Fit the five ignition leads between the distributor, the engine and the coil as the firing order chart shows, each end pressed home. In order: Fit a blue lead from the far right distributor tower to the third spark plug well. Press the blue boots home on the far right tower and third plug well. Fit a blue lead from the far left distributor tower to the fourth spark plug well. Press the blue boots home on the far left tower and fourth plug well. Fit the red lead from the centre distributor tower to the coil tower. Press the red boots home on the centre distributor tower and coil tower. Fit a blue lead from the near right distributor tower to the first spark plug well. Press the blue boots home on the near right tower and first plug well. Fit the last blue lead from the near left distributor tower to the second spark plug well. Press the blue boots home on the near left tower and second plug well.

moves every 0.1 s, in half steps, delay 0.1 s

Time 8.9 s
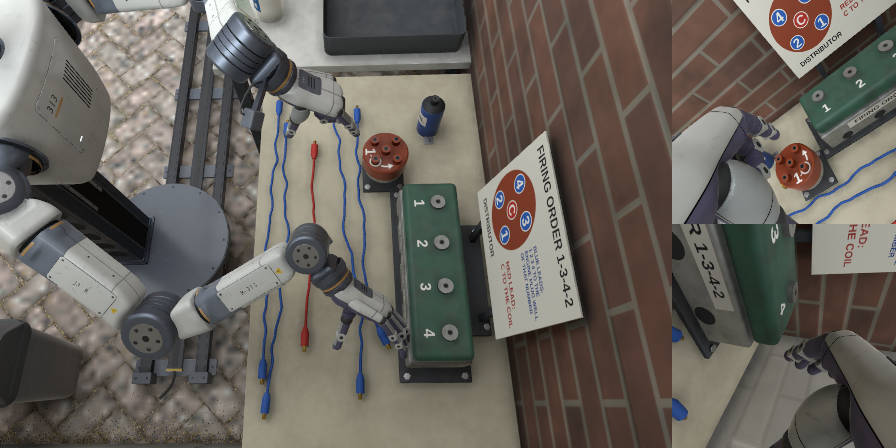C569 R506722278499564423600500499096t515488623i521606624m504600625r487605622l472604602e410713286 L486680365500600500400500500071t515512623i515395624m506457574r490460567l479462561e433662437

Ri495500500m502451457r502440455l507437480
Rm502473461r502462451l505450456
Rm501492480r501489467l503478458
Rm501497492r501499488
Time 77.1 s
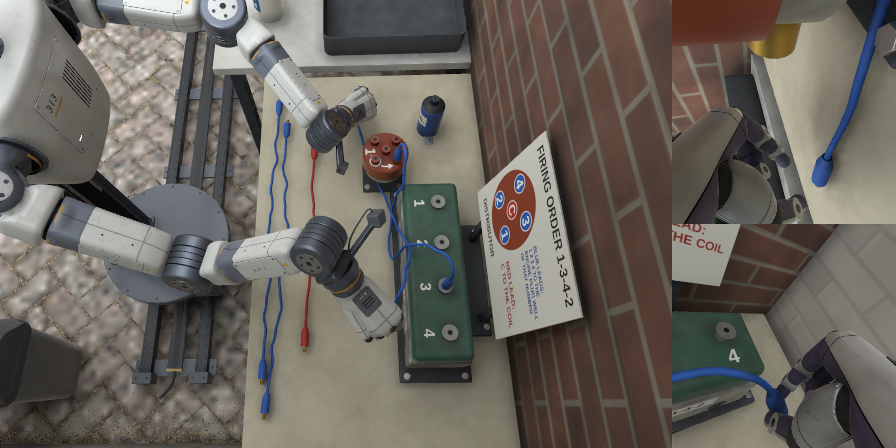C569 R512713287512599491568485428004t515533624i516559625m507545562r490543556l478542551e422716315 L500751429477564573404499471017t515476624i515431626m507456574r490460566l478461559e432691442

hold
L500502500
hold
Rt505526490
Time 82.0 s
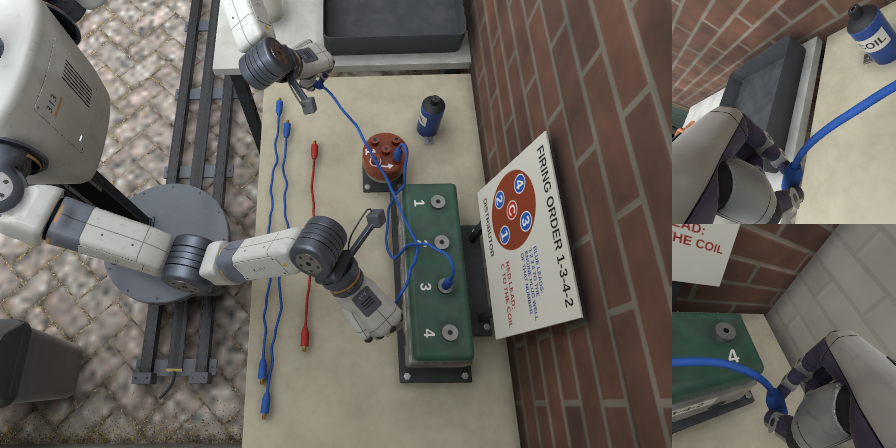C569 R512713287512599492568485428004t516533624i516559625m507545562r490543556l478542551e422716315 L480712418495597522423510437004t515467624i516441625m507455563r490457556l478458551e428651465

L503482492497498497500
L500490496497500499500
hold
hold
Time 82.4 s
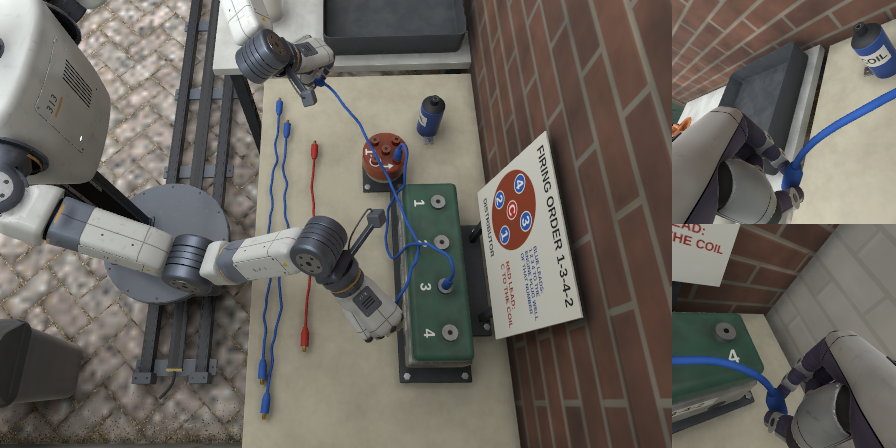C569 R512713287512599492568485428004t516533624i516559625m507545562r490543556l478542551e422716315 L481709416497598519424510436004t515467624i516441625m507455563r490457556l478458551e428650465

hold
R506494498503502497500 L511498495497498497500
R511486495506502493500 L522494491492496492500
R517480493511504491500 L531490485488496488500
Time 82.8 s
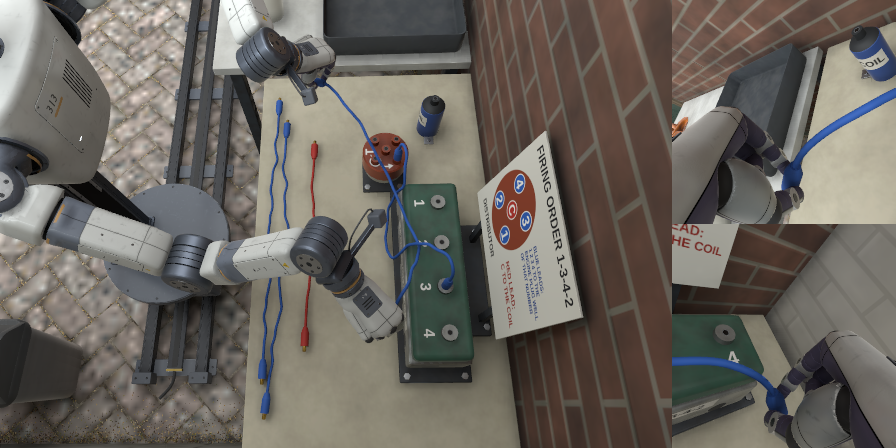C569 R514712287514599493567485427004t516533624i516559625m507545562r490543556l478542551e422715315 L483708415499599516425510435004t515467624i516441625m507455563r490457556l478458551e428651465

R520480490514506488500 L538490482482494484500
R523476488518510482500e507482491 L543492478476492478500
R524480486519510479500e504486488 L545494479472492475500
R527482482523512477500e502486484 L545496479469490472500
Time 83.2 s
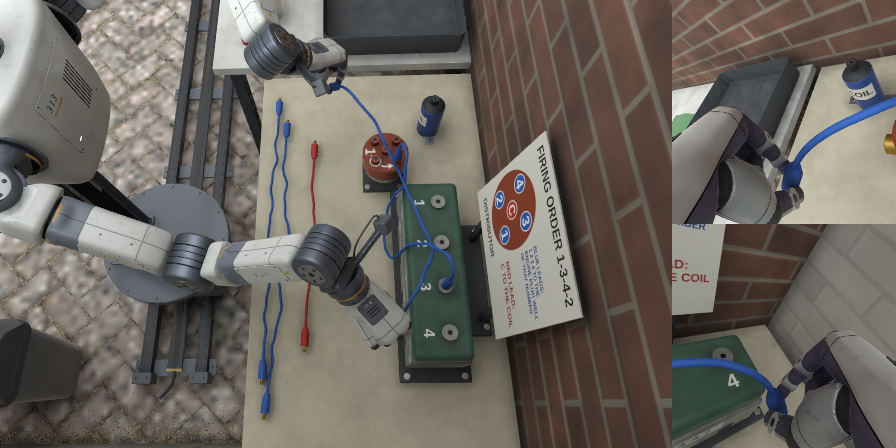C569 R519707285525597504561487422004t516533624i516559625m507545562r490543556l478542551e424711314 L492707410512599501429510430004t515467624i516441625m507455563r490457556l478458551e428653465

R529486481525512477500 L545500479468490470500
R530494479525512477500 L544506480468490470500
R531502481524512475500 L545510479467490468500e503522507
R532512482524512475500 L546516476465488469500
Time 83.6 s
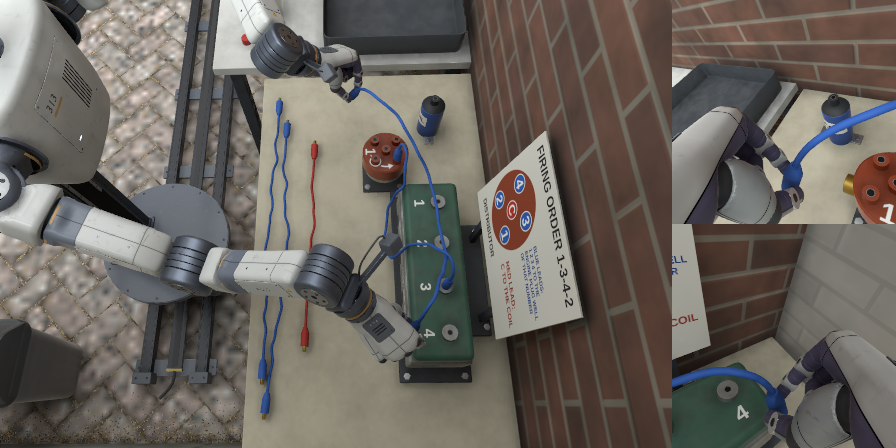C569 R525706281542589517552492415004t516533624i516559625m507545562r490543556l478542551e424709312 L502707405533592481437507423004t515467624i516441625m507455563r490457556l478458551e429657467

R531520485525512477500 L546522476466490471500
R530526490522510480500 L546530475470490474500
R529530497518508482500 L543532478476492478500
R524530501512506486500 L535532479485496485500
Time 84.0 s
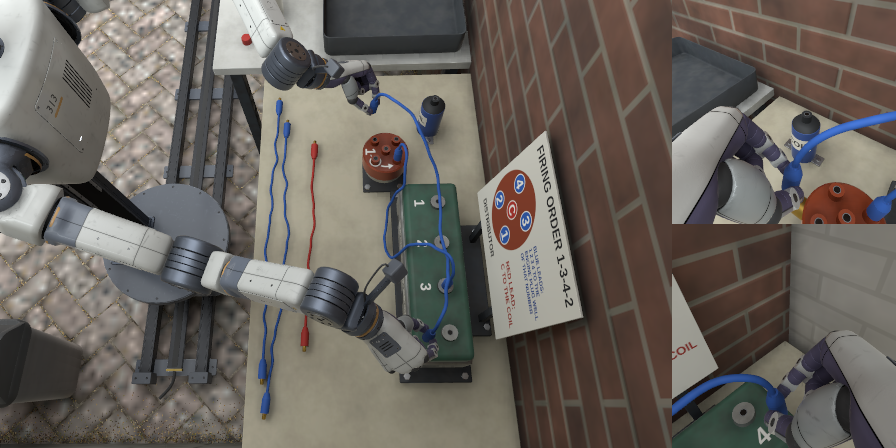C569 R532710280556579527545499411004t515533624i516559625m507545562r490543556l478542551e424711313 L512712400551579466443501418004t515467624i516441625m507455563r490457556l478458551e431665466

R519526503508504492500 L528530484492498492500
R515518505 L519522488
R510512502 L511516491
hold
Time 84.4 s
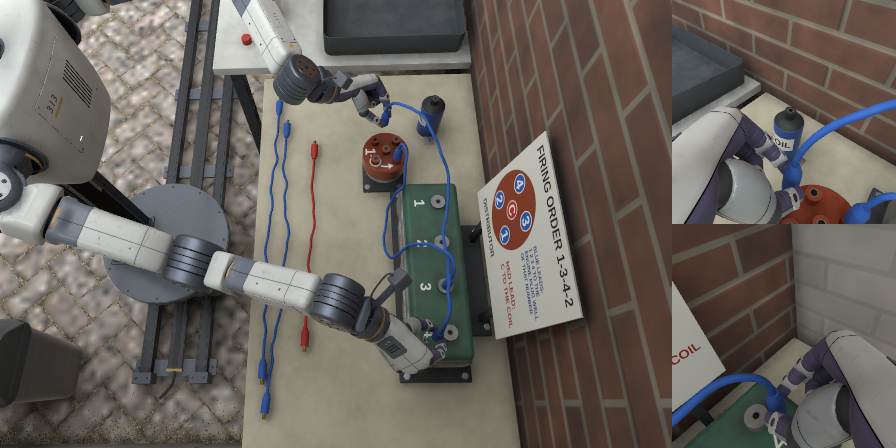C569 R536714280559576529544500410004t515533624i516559625m507545562r490543556l478542551e424711314 L517717397554576464444500417004t515467624i516441625m507455563r490457556l478458551e432670462

hold
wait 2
R500500500
R506502504 L505502496
R516504508499500498500 L515504489501500497500e504496479
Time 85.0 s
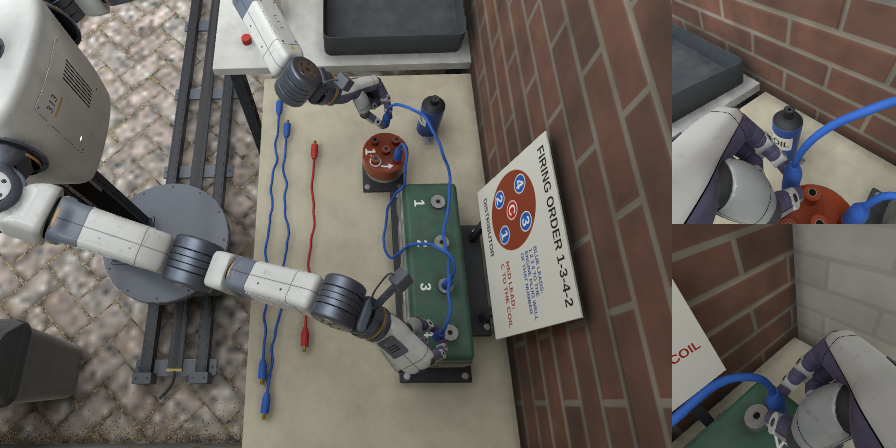C569 R536715280559576528544500410004t515533624i516559625m507545562r490543556l478542551e424711314 L517717397554576464444500417004t515467624i516441625m507455563r490457556l478458551e432670461

R527506513498500496500 L521508483503500497500e506498467
R531510513498500496500 L525510481505500496500e508508462
R527512513498500496500 L523510482
R519512509 L517510489503500497500
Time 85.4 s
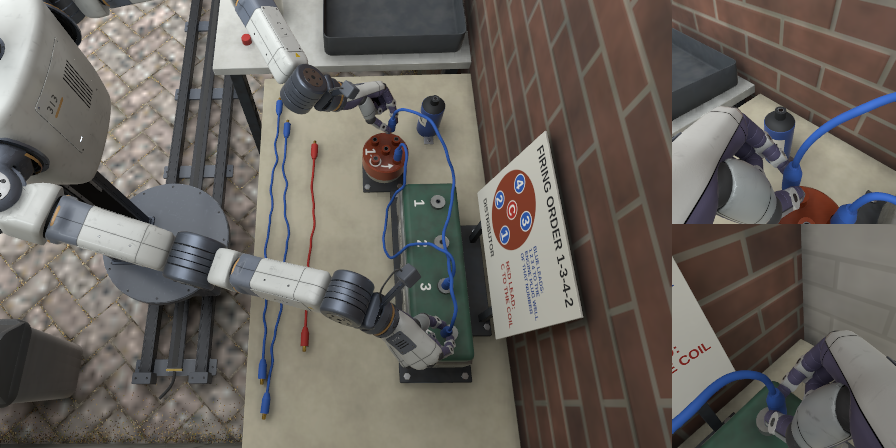C569 R541716282560575528544498410004t516533624i516559625m507545562r490543556l478542551e426707315 L521719393555576466444503417004t515467624i516441625m507455563r490457556l478458551e433671455

R509514507 L508512494
R503510503499500498500 L503512497
R501510502 L499512498
R500512500 L498510501
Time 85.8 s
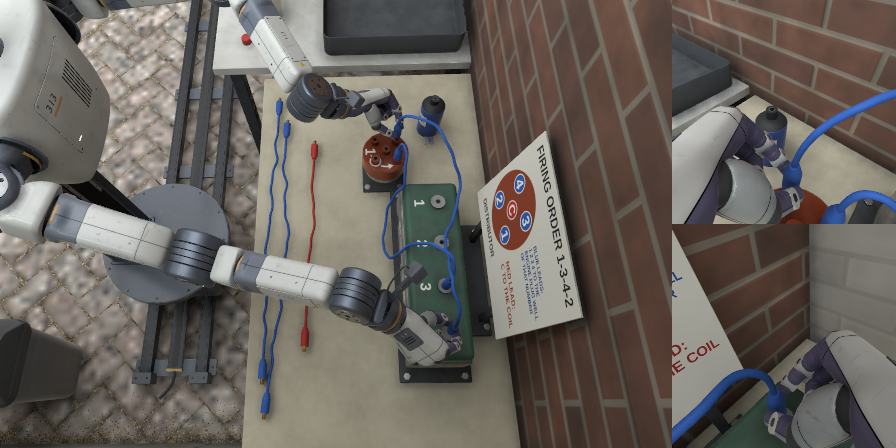C569 R543719283561574527544497410004t516533624i516559625m507545562r490543556l478542551e426708315 L523721392556576466444505417004t515467624i516441625m507455563r490457556l478458551e434673453

R500512500 L500510500
R500512500 L500510500
R501510502 L500510500
R501512502 L499512498
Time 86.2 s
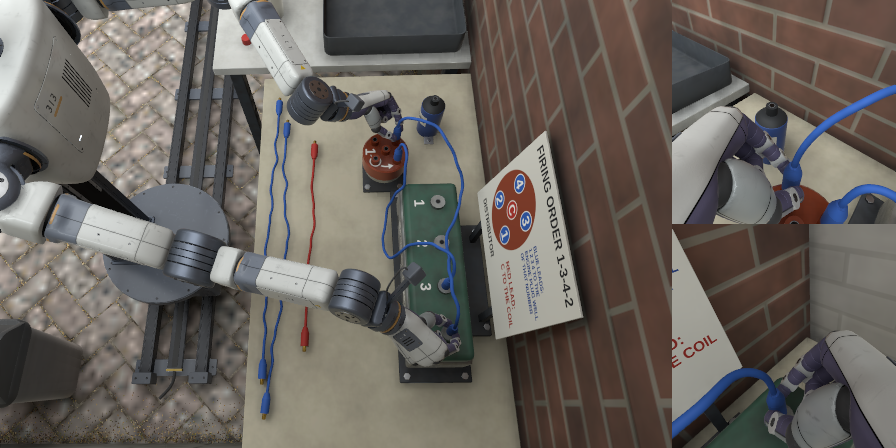C569 R543720283561574527544497410004t516533624i516559625m507545562r490543556l478542551e426708315 L523723392556575466444505417004t516467624i516441625m507455563r490457556l478458551e434674453

R503512501 L501512497501500502500
R503512501
hold
hold
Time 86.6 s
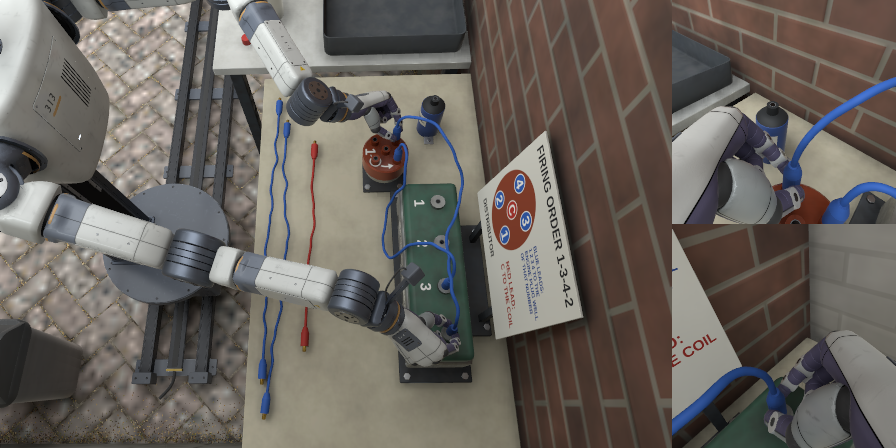C569 R543721283562574527543497410004t516533623i516559625m507545562r490543556l478542551e425708315 L523723392556576467444505417004t516467624i516441625m507455563r490457556l478458551e434674453

R503518503500500504500 L503514497501500502500
R506524504 L502520495503500503500
R506532504 L502526495
R506540504 L504530494
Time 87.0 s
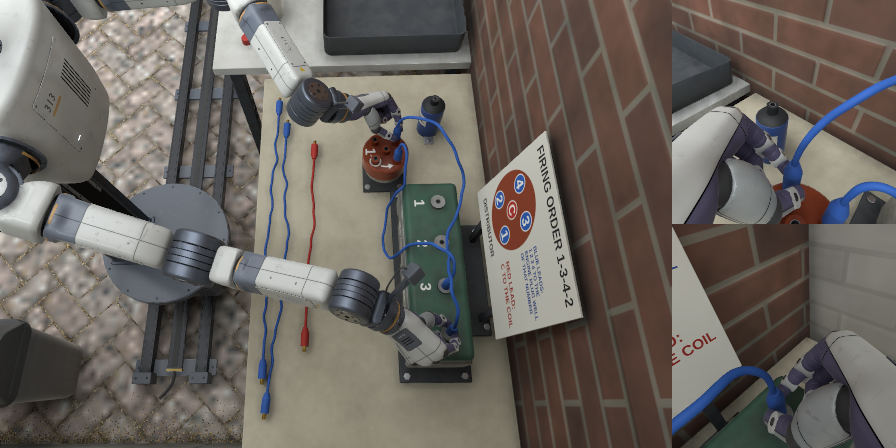C569 R543721283562574527543496410004t516533623i516559625m507545562r490543556l478542551e426708315 L523724392557576468444506417004t517467624i516441625m507455563r490457556l478458551e434675452

R505540502t502525490 L504528494
R505532502 L504524494
R505524502 L504518494
R505514502 L502510495
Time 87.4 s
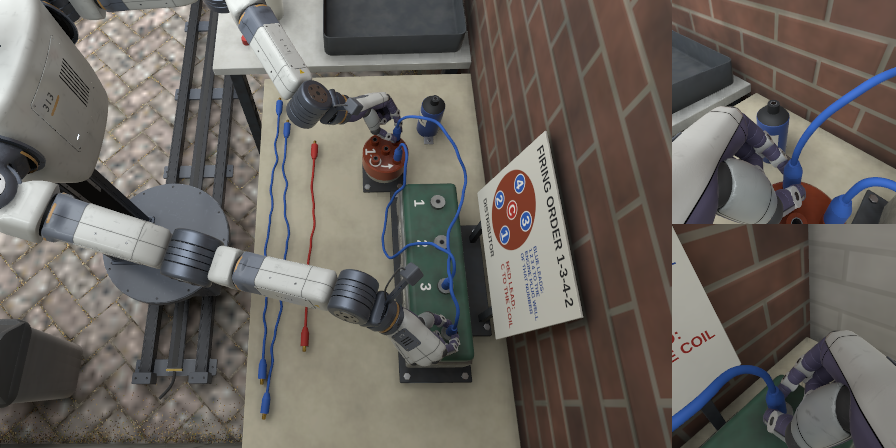C569 R543722283562574526543496410004t517533623i516559625m507545562r490543556l478542551e425708315 L523724392557576468445506417004t518467624i516441625m507455563r490457556l478458551e434675452

R503504501e502500504 L503504497e500490500
R503498501t501519493i504480492e502498499 L502498499t501480493i504520492
R501496502t500507498i501493498 L501496497t500493498i501507498
R500496500499500503500t501499500i499501500 L500494500t500501500i499499500
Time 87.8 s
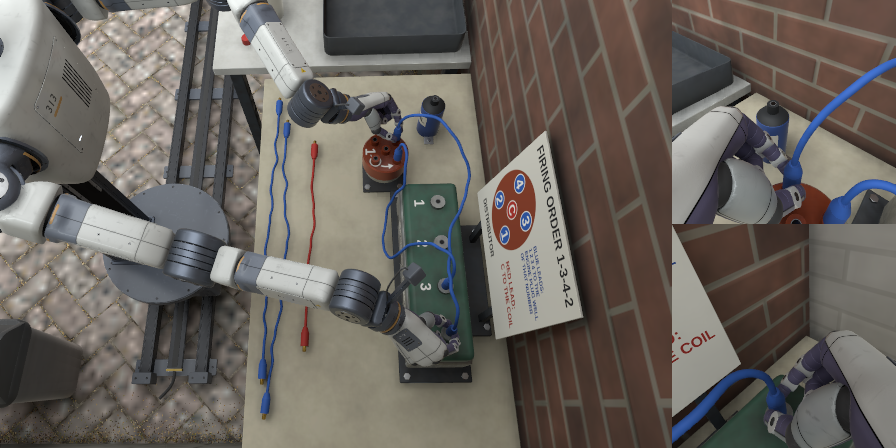C569 R543722283560575527543497410004t516533623i518559625m507545562r490543556l478542551e426708315 L523724392556577468444506417004t517467624i517441625m507455563r490457556l478458551e434674452

R500494500t501497500i497503500 L500494500t501503500i499497500
Rt502496500i499504500 Lt501505500i499496500
R500496500t501497500 L500496500t499505500i499494500m500502503r500502504l501502502
R500496500501500502500t500498500i500503500m500500502r500499501l500499501 L500494500499500503500t498503500m500501503r500501503l501503503
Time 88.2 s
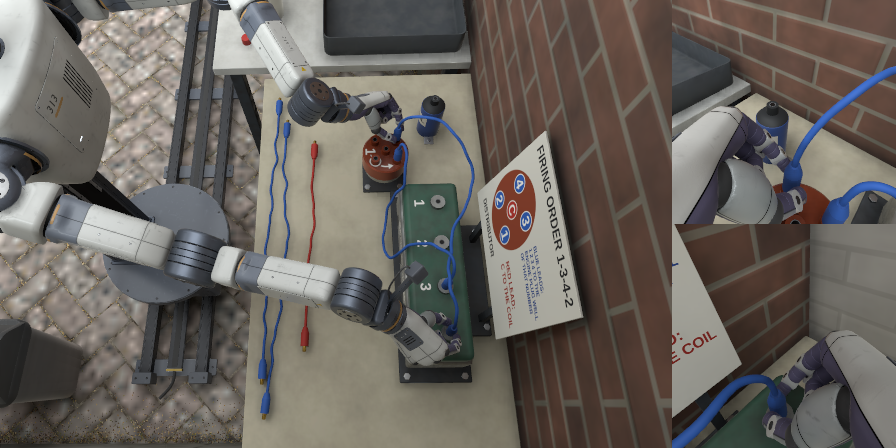C569 R543721284560576526543497410010t517529624i516563625m507545562r490543556l478542551e426708315 L523723392555577468444506417010t518471624i516437626m507455563r490457556l478458551e434673452

R500490500502500504500t499499501m500499506r500499502l500499504 L503488501498500505500t498501500i500498500m500501507r500502507l500502505
R499486498500500506500t499499501i500502500m500498507r500498506l500499503 L503484503496500506500m500500504r500500504
R499482498499502507500m499499507r500499504l501499505 L503480503496500506500t499500500r500501503l500500502
R499484498499502507500t499499500m499501504r500497504l501499504 L503480501496500506500m499500502r500500502l501500502
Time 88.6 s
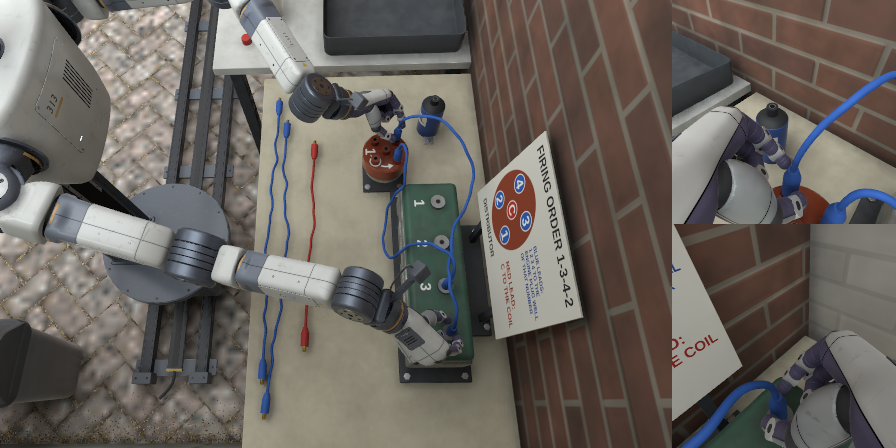C569 R543719283557577527544499410012t516527624i516566625m507543568r490541560l478540554e427704315 L523721392553578466444502417013t516473624i515433626m507456569r490459562l478461556e434672453

Rm499501504r500498503l501499504 L502486499r500500502
R500498500r500499503 L500494500m500500502r500500502
Ri499500500m500500502 Lm500500502r500500502l500500502
Rm500500502r500500502l500500501 Lm500500502
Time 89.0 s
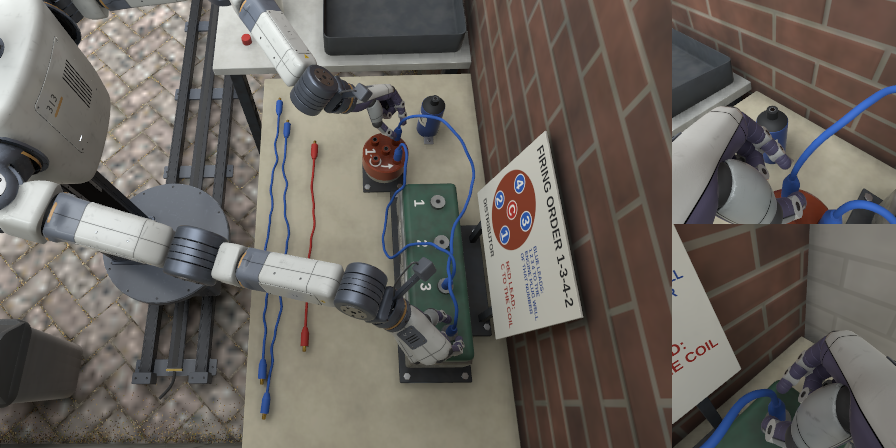C569 R543717283556579526543499410014t515527624i515567626m506544573r490539564l479539559e428702315 L523718392551579465444500417013t515473624i515433626m506457572r490459565l479461559e433671453

Rr500501502 Lm500500502r500501501
R498500501m500500501 Lm500500502
L503502501
R498500501t500505500i501494500 L504502500t500496500i500506500
R498502501
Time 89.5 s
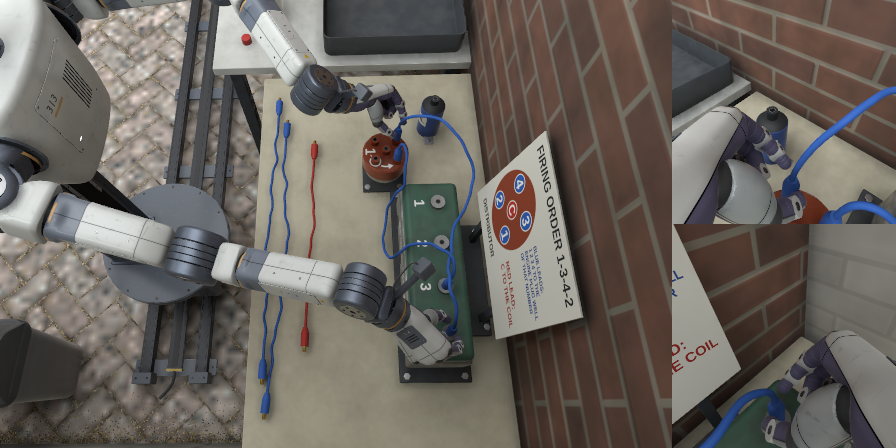C569 R542717283556579526543499410012t515527624i515566626m506544574r490540566l479539560e428703315 L524718392551579465444500417012t515473624i515434626m506457574r490460566l479461559e434671453

Rt500505500i501494500 Lt500496500i500506499
Rt499504500i500494500 Lt500496500i501507499
Rt499504500i500494500 Li501505500
Rt500504500i500499500 Lt499496500
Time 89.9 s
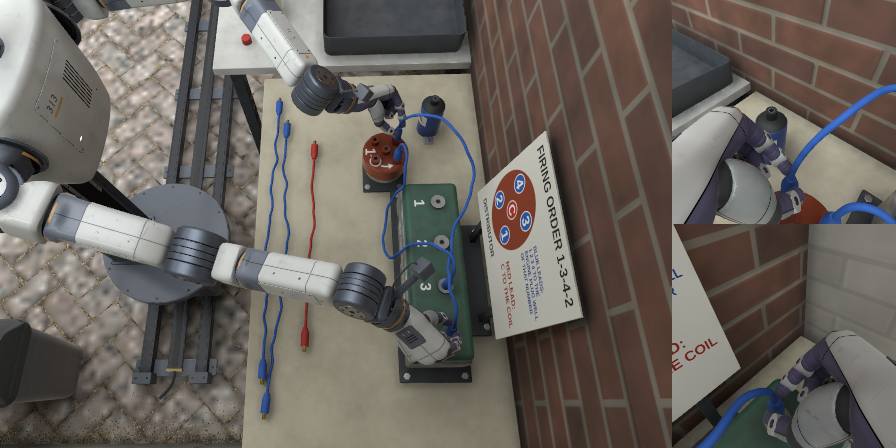C569 R542717283556579526543499410004t515532625i516559626m506544574r490540566l479539560e428703315 L524718392551578465444500417004t515468624i516441626m506457574r490460566l479461559e434671452

R500500500t501506498i501492497 Lt500495498i500505498
Rt502518493i503481492m500500497r500500497l500500498 Lt501484494i502516493m500500498r500499498l500499498
Rt503527488i505471486l501500497 Lt503474489i505526487m500500497r500500497l501500497
Rt504530487i506470485m500500497r500500497 Lt503471488i505527486m500500497r500500497l501499497
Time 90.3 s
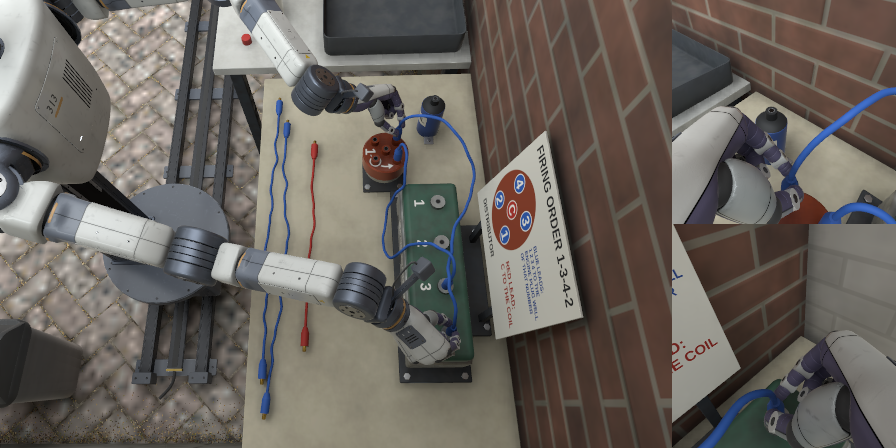C569 R542717283556579526543499410001t515534624i516557625m506544572r490540564l479539558e428703315 L524718392551578465444500417001t515466624i516443625m506456572r490460564l479461558e434671452

R500502500m500500497r500500497l501501497 L500502500i505527486m500500497r500500497l501499498
R503506501m500500497r500500497 L498504501t503472488m500500497r500500497l501500498
R504512500m500500497r500500497l500500498 L500510500m500500497r500500497l500500498
R504520500m500500497r500500497l500500498 L503516501m500500497r500500497l500500498
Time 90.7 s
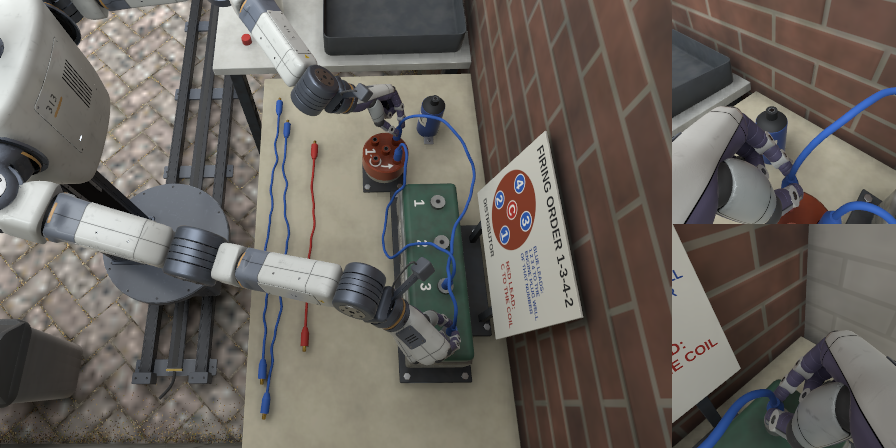C569 R542717283556579526543499410001t515535624i516557625m506544569r490540560l479540555e428703315 L523718392552578465444500417000t516465624i517443625m506456569r490460561l479460555e434671452

R504526500 L504522498
R505532502t503529487m500500497r500501498l500501498 L504526498i504528486m500500497r500499497l500499498
R507534501 L506528498
R507534501m500500497r499501498l500501498 Lm500500497l500499498
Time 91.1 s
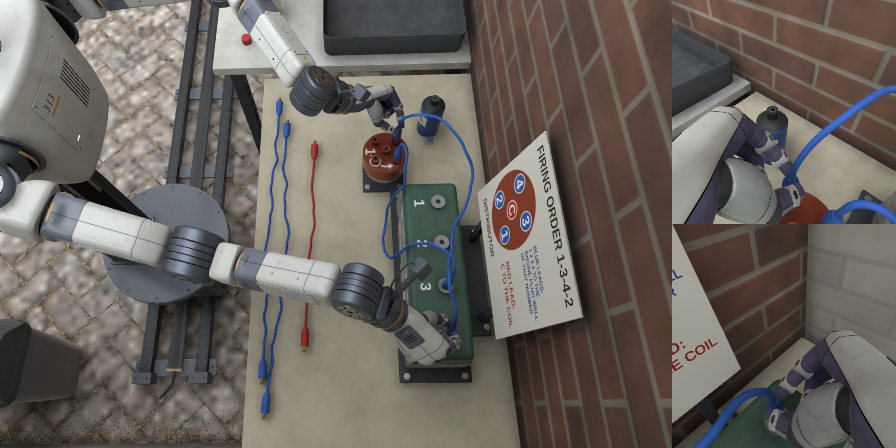C569 R542717283557578526543498410001t516535624i516557625m506544566r491541558l479541553e427704315 L523719393553578465444500417000t517465624i517443625m506456565r490459558l479459552e434672452

hold
Lm500499498r499499499l500499499
Rm500501498r500502499l500501499
hold
R509536501 L504530494r500498499
R511540500 L503534492
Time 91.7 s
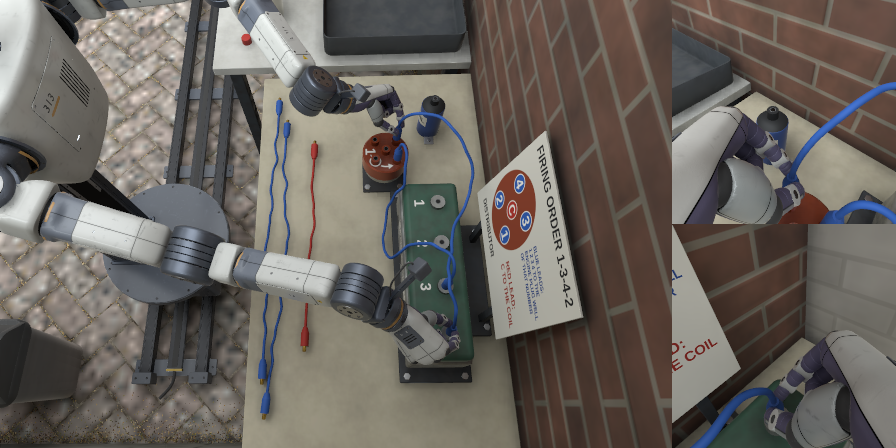C569 R542717283558578526543498410002t516535624i516557625m506545562r490543556l478542551e427704315 L523719393553577465444500417001t517465624i517443625m507455563r490458556l478458551e434672452

R511548500 L505544491
R513558501 L507554491e502518488
R513566501 L509562490e501518487
R513572501 L511560491
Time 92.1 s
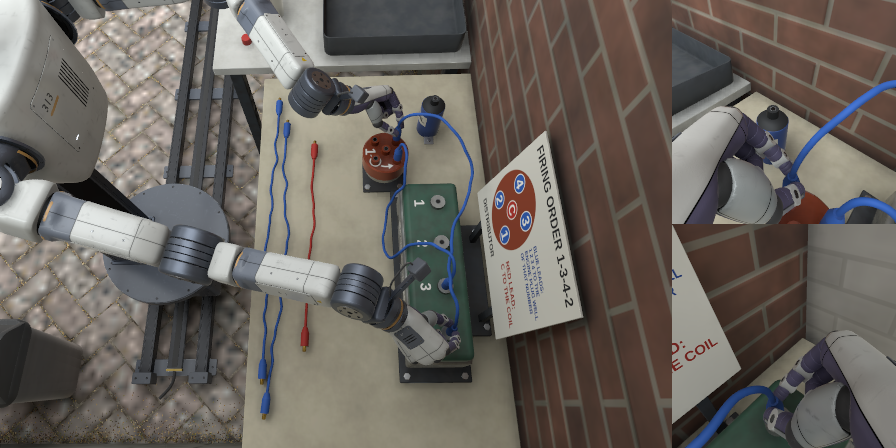C569 R543718283559577526543497410002t518535624i517557625m506545562r490543556l478542551e428703315 L523720392554577465444501417001t518465624i518443625m507455563r490457556l478458551e434673451

R512572502 L511560491
R514564503 L511560491
R515564505502498510500
hold
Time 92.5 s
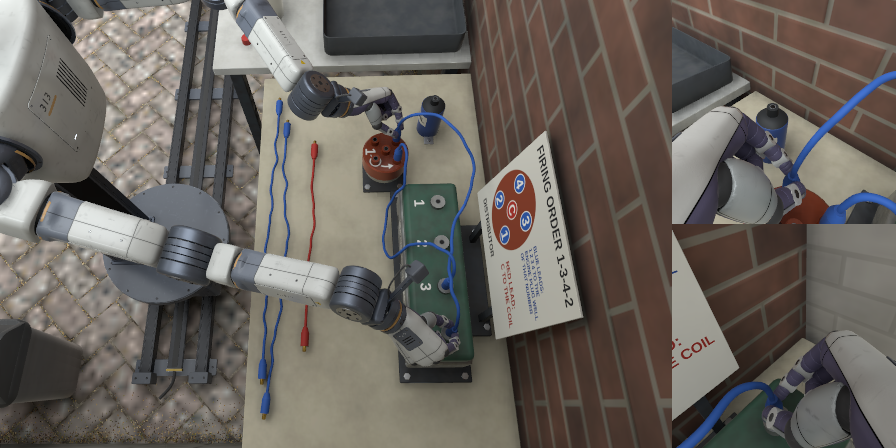C569 R542719283559576525543497410001t519535624i517557625m506545562r490543556l478542551e427704315 L523721392554576465444502417001t519465624i518443625m507455563r490457556l478458551e434674451

hold
hold
R510550504 L510548494
R508538503t500527488i505471486 L508536494t500474488i504527486
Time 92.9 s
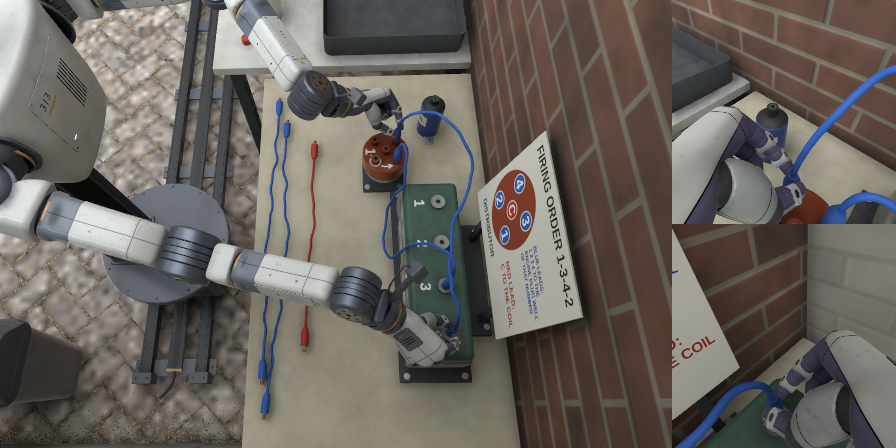C569 R542719283559577526543497410001t519535624i517558625m506545562r490543556l478542551e427704315 L523721392554576465444501417001t519465624i518443625m507455563r490457556l478458551e434673452

R506526504 L506526498
R503516503t500521492i504478490 L504518498t500480492i503521491
R501512502t500507498i501492497 L502514499t500493498i501507498
Rt501499500i501501500 L500514500t501501500i501498500
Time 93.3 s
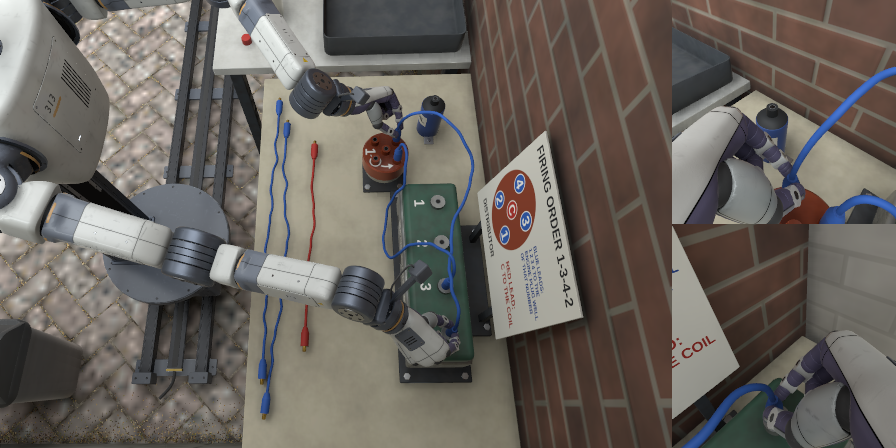C569 R542719283557578526543499410002t518535624i516558626m506545562r490543556l478542551e427704315 L523720392552578465444501417002t518466624i516443625m507455563r490457556l478458551e434672453

R501516502t501497500i501503500 L500520500t501503500i501496500
R501518502t500495500i500504500 L502524499t501504500i501495500
Rt498493500i499505499m500499505r500498504l500498504 L504520500t498504500i500495500m500501505r500502504l501502503
Rt496494500i498505499m500499504r500499504l500499503 L503508501t496504500i498495500m500502507l500501503
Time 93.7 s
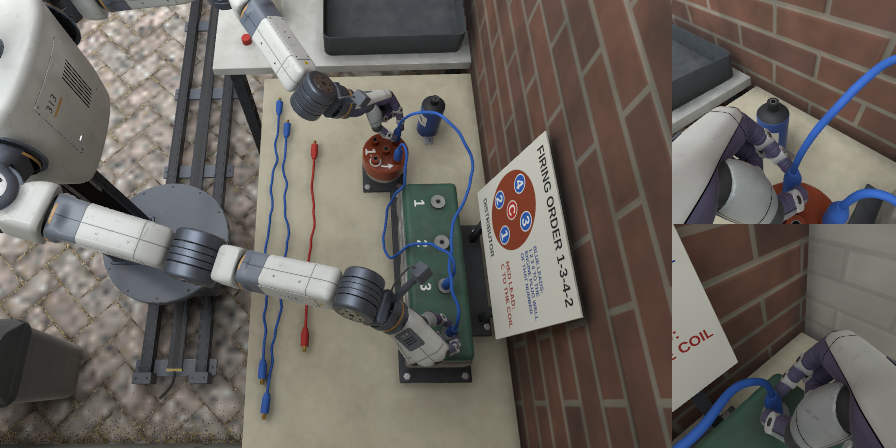C569 R542721283556579527543500410009t518530624i516563626m506545563r490542557l478542551e427705315 L523724392551579465444500417009t519471624i517437625m507456564r490457556l478458552e434674453

Rt497498500i499503499m500499508r500498507l501498506 Lt496502500i498497500m500502508r500502507l501502505
Rt498505500i500497500m500499509r500499507l501498506 Lt498496500i499503500m500500507r500501507l500502506
Rt499505500i500497500 Li500504500r500501506
Rt499505500 L502502499i500504500
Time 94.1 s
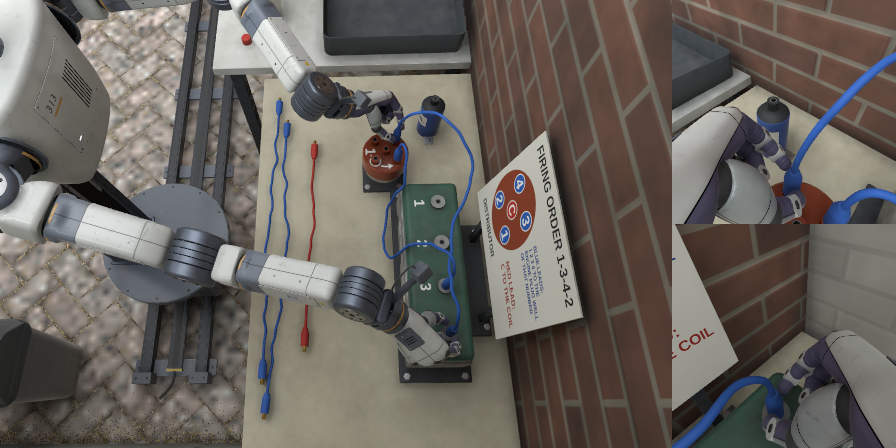C569 R542721283556579527543500410008t515531624i515564625m507543574r490540565l479539559e427705315 L523723393551578465444500417008t515470624i516437625m507457573r490460565l478461559e434674453

Rt500504500i500497500 Lt500502500i500504500
Li500504500
Rt500499500i500497500 Li501505500
Rt500503499 Li501505500
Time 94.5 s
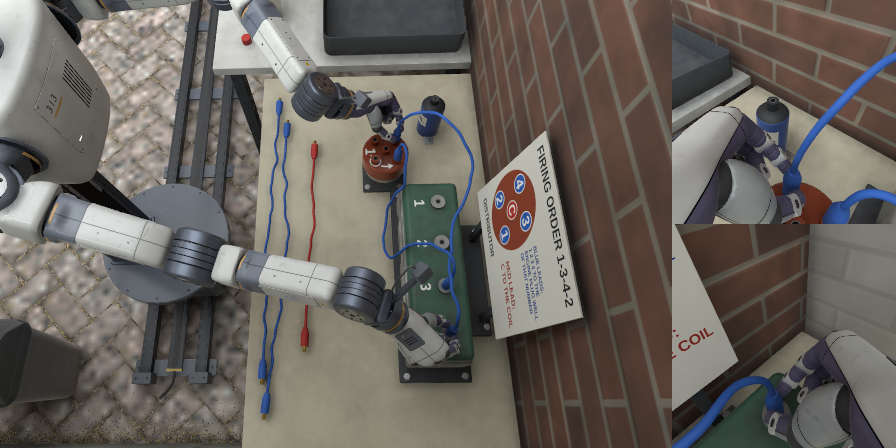C569 R542721283556579526543500410005t515532624i515562625m506543575r490540566l479539559e427705315 L523723393551578465444500417008t515472624i516441626m507457574r490460566l478461559e434674453

Rt501510497i501491497m500500497r500500498l500501498 Lt500494499i501506498
Rt501513496i502489496r500500497l501500497 Lt501483496i502515494m500500498r500500497l501499498
Ri502488496m500500497l501501497 Lt502474491i504524488m500500497l501499497
Rm500500497r500500497l501501497 Lt503474490i505525487m500500497r500500497
R501498502t502512496i502488496m500500497r500500497 L499498498t503473490i505527487m500500497r500500497l501499498
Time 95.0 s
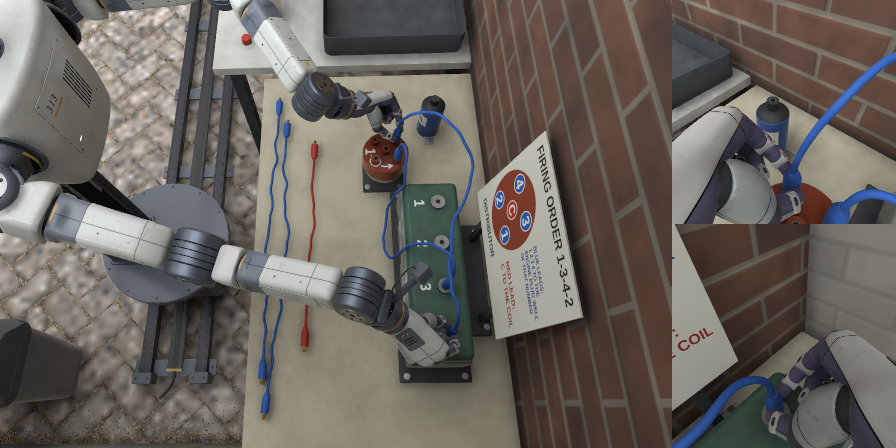C569 R542721283556579527543500410003t515535624i516561625m507543571r490540562l479540556e427705315 L523724393551579465444500417004t515469624i517443625m507457571r490460563l479460557e434674453

R501496502t502513496m500500497l500500498 L499496498m500500497r500500497l501499498
R498494501i502487496m500500497r500500497l500500498 L498494501m500500497r500500497l500500498
R498492501t502516495i503484495m500500497l500500498 L498492501t503474490m500500497r500500497l500500498
R498492501t502518493i503481493m500500497r500501497l500501498
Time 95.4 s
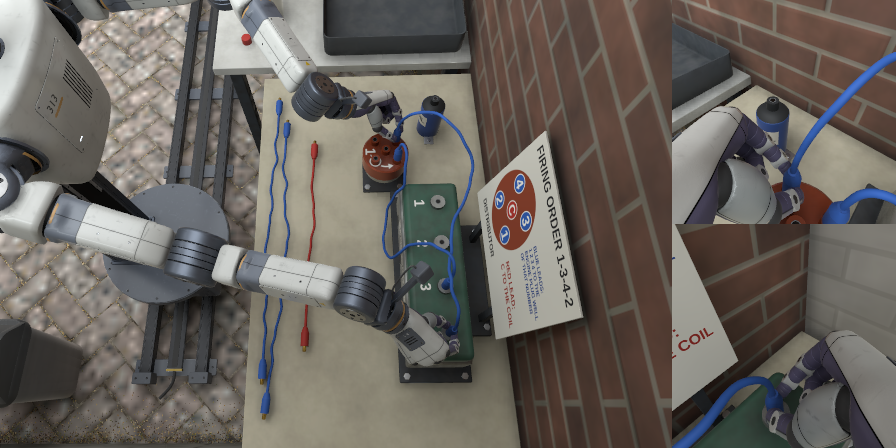C569 R542721283555579527543500410002t515535624i516561625m507544567r490540559l479540553e427705315 L523723392551579465444500417004t515468624i516442625m507456568r490460560l479460554e434674453

Rt503521492i504479491m500500497l500501498 Lm500500497r500499497l500499498
Rt504524490i505477489m500500497
Rt504525489i505475488m500501498r499501499l500501499 Lm500500497l500499498
Ri505476489
Rt502513496i502487496 Lt502487496i503514495m500500499
Rt500499500i500500501m500499501r501499500l500499500 L496494502t501500500i500501500m500500501l500500501
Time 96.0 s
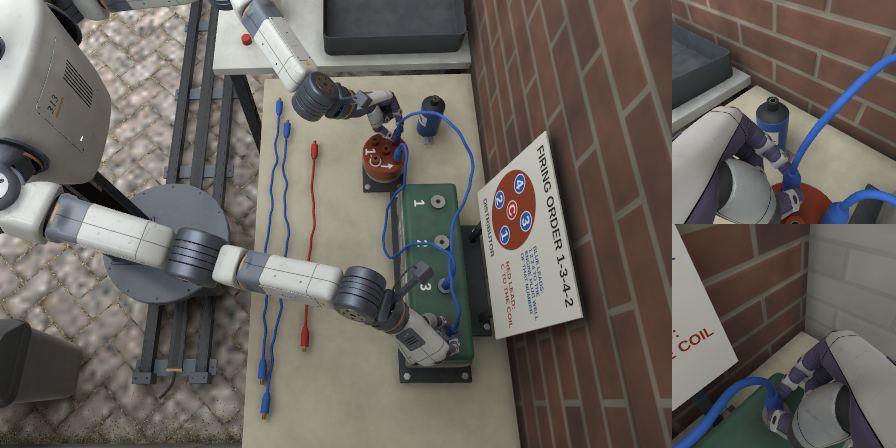C569 R542721283555579527543500410002t514536624i516560625m507544563r490542557l478542551e427705315 L523723392551579465444500417004t514468624i516442625m507456564r490459557l478459551e434674453

R496492500t500498500i500502500 L494492502t500502500i499498500
R496490500t501496500i500503499 L494490502t500504500i499496500
R488492496t501493500i500505499m500500502r500499502l500500501 L490492506t500506500i499492499m500500502r500500502l501501502
R478492490i500505500m500498504r500499504l501499503 L481492512i499492499m500502504r500501504l501501504e497488523
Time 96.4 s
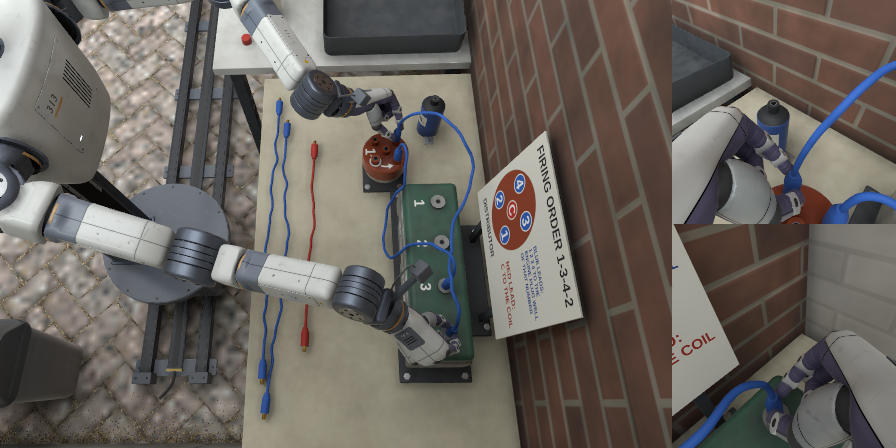C569 R542719283556579527543500410006t514532624i515563625m507543564r491541557l478541551e427705315 L522721393552578465444500417009t514472624i516439626m507456565r490459557l478459552e433673454

R464486480i500503501m499500506r499500507 L469484524t501501500i500495500m499500507r500501503l500500503e496478536
R449472471m499500506l501499506 L456470534503502501500i500499500r500500506l500500503e490472554
R436452466493496505500m500500503 L449454539511506506500r500500504e484458556
R424434462483490511500t501499501m500500502r500500502 L446442537525514513500m500500502r500500504l500500502e483446544
